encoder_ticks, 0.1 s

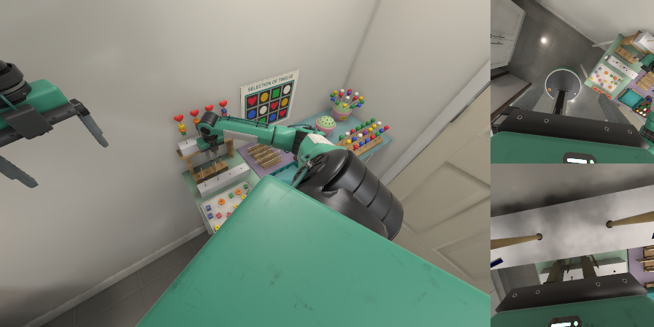R joints 30 54 -35 92 52 -82 42, 601 -468 136, 20 -7 -98, -36 -93 0, 30. L joints 111 11 -86 94 -69 96 -95, 498 -58 526, 0 0 -100, 0 -100 0, 110. Torso joints 767. Camera 102 -66 775, 39 -53 -75, -80 -59 0
2386,2667,1652,3095,2634,1113,2531,30,3309,2175,1069,3117,1263,3144,963,110,767

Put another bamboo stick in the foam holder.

2384,2663,1650,3088,2630,1120,2529,30,3309,2175,1069,3117,1263,3144,963,110,767
